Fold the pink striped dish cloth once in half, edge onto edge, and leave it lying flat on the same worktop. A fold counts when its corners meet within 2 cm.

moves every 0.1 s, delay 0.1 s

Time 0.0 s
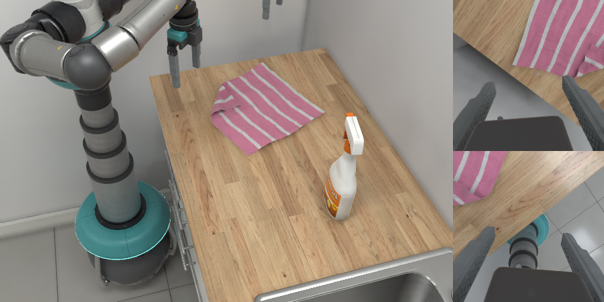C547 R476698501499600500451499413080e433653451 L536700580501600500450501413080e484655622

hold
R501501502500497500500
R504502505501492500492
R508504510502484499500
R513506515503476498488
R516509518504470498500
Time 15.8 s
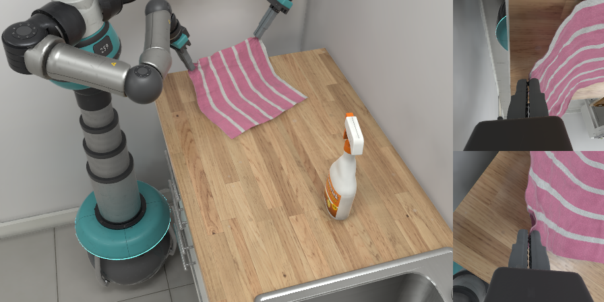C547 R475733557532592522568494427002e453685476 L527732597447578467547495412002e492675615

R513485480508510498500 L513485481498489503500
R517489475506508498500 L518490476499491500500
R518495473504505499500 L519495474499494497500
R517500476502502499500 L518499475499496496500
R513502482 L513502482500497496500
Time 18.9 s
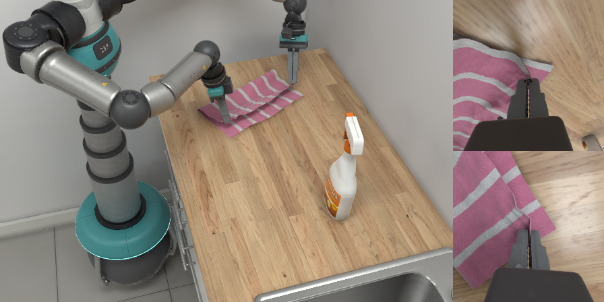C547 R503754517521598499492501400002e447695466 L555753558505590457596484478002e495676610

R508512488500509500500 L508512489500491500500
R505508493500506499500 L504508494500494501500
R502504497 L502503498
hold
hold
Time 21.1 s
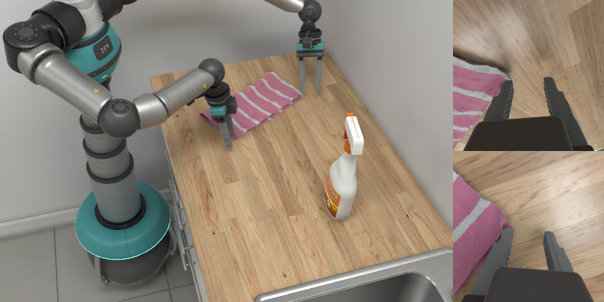C547 R504752502521598497483501401043e442691457 L568750553508590457598485487043e499678597

R495459513500500500525e506479502 L486459516500500500525e489471532
R494460517 L482460518e484476535
R494462517500500500516 L481463521500500500515e482482534
R493470516 L482471520
R494477512 L485477517
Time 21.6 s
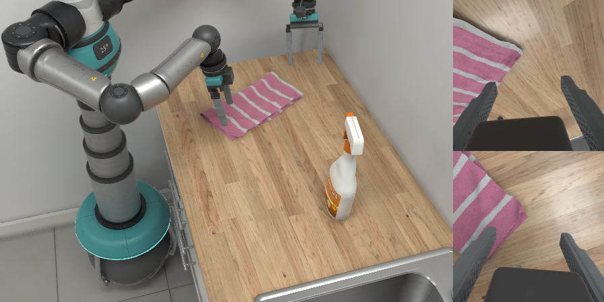C547 R501731509521598497484501401080e445681460 L560730563509590457598485487080e491667615

R496486508 L490486512
R498492505 L495492507
R499497501 L498497503
R500499500
hold
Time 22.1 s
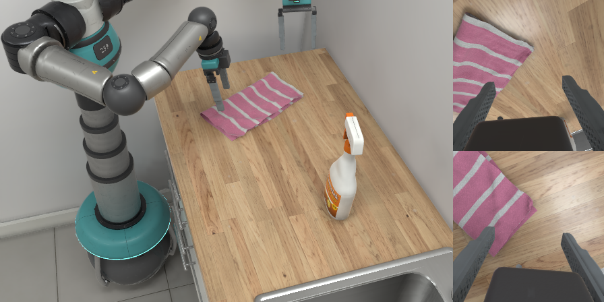C547 R499725512521598497484501401080e446679461 L556724568508590457598485487080e488666619

hold
R501502499500502501500 L496502497501501501497
R502505499500503503500 L490505494502503501489
R504510498500505505500 L482510489503505502500
R505515498501506506500 L476515486504507502491
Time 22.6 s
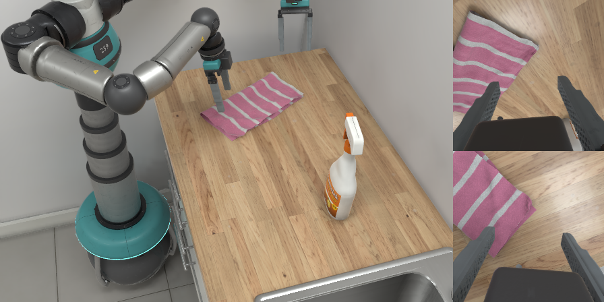C547 R500727512517598496479500402080e447680462 L552726565505591459598487483069e488666620

R505519498500507506500 L472519484505508503500
R506520498500508506500 L471521484505508503491
R506522499500508506500 L472524484505508503500
R506525498499507506500 L474526486504508503494
R506527498499506505500 L476528486504508503500
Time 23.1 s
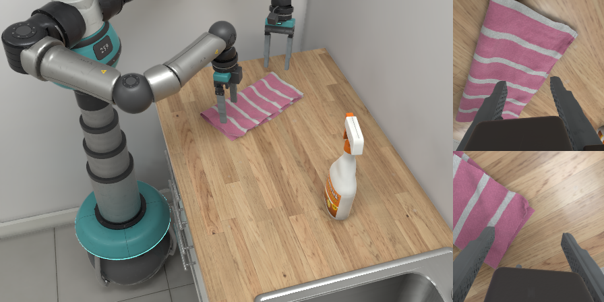C547 R503737511506600495467497406080e450684467 L538737557496594467595493469047e489668619

R505528498499506505500 L478530487503507503496
R504529498499505504500 L481531488503505503500e506511492
R502530498500504503500 L484531490502504502500e506515493
R501528498 L489528491501503501500e505512493
R501523498500501500500 L493522493e505505492
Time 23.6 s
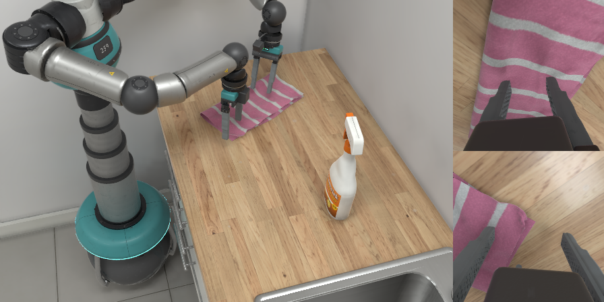C547 R505754510497600494459494409080e451692474 L527755551488596473591500459042e492674614

R500517499499501500500 L497516495e503504495
R500509500 L499509497500500500500
R500504500 L499504499
R500501500 L500501499500500500497
hold
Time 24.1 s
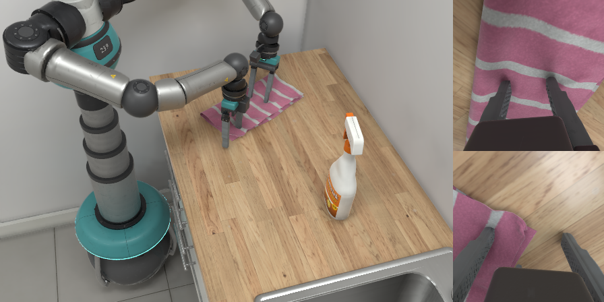C547 R505759510497600493458493409080e451694475 L526759549488596473591500458039e493675612

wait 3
L500502501
R500501499
R500501497
R499500495
R497500491
R496500487
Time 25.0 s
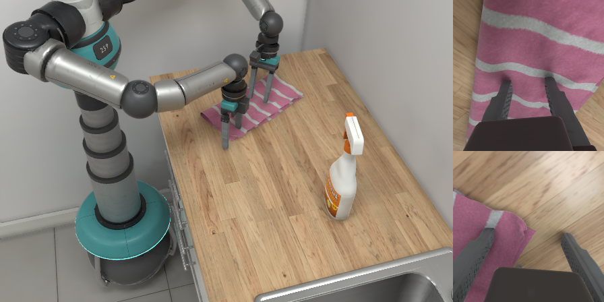C547 R505759509497600494458493409080e451694474 L527759549488596473591500458039e493675612

R496500486
R497501486
R496501487
R496500486e495497488
R496500485e495496488
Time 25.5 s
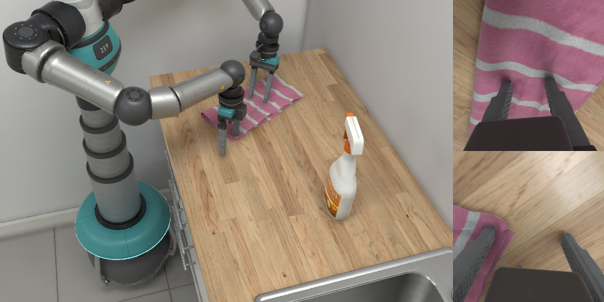C547 R503759501498600494458493409080e448694467 L526759549488596473591500458039e493675612

R496501485
R497501487
R497500489
R497497490
R497492493
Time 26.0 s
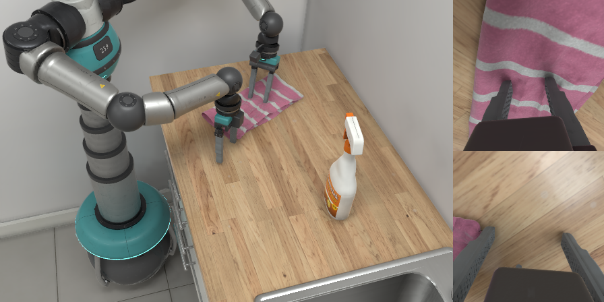C547 R501759494497600494458493409080e445694462 L526759549488596473591500458039e493675613

R499486497
R501484501
R502486504
R502490505
R502494503
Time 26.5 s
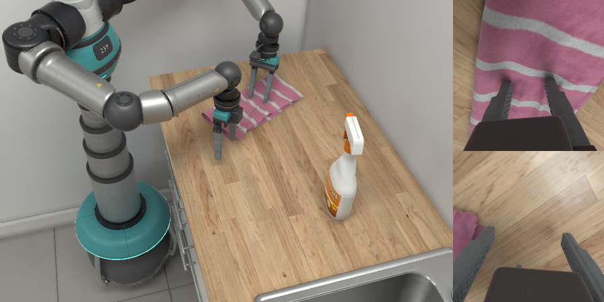C547 R501752494497600493458493409080e445690461 L526759549488596473591500458039e493675613

hold
hold
hold
R500496501 L501497502
R501491502 L502490504500500500506
R501484505501500500500 L506477506
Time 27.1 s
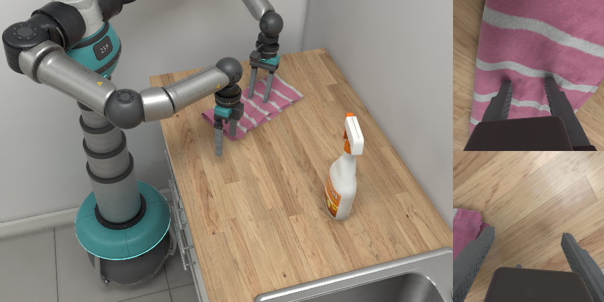C547 R501751494497600493458493409080e446690462 L527759549488596473591500458039e493675613

R500479507501500499500 L510468509500500499510
R500477510501500499500 L514464510499500499500
R500477512501500498500 L517463510499500498513
R500477514502500498500 L520464510499500498500e498487501
R499478515502500498500 L522465509499500498514
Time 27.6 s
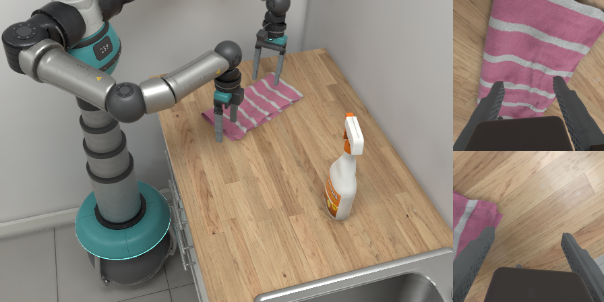C547 R501739499500600495458495409080e447684462 L534741555491595472591497458066e491669617

R499481515502500498500 L521469508499499498500
R499485513502500498500 L519475507499499498505
R499489509 L514482505499500498500
R499494506501500499500 L508489503
R500497503 L504495501500500499500
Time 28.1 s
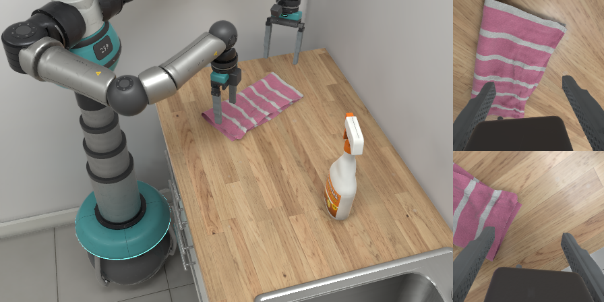C547 R500730506503600498458499409080e448681463 L543727558494595470591493459080e491666615

hold
hold
hold
hold
hold
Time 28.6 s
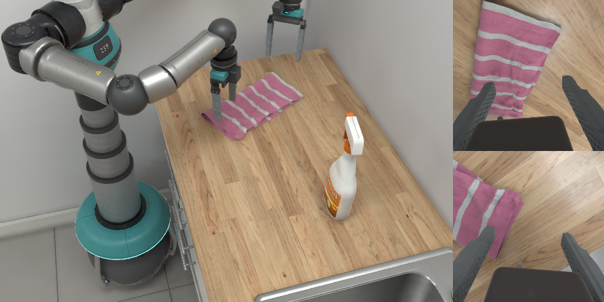C547 R500730506503600499458500409080e448681463 L544727558494595470591492459080e491666615

hold
hold
hold
hold
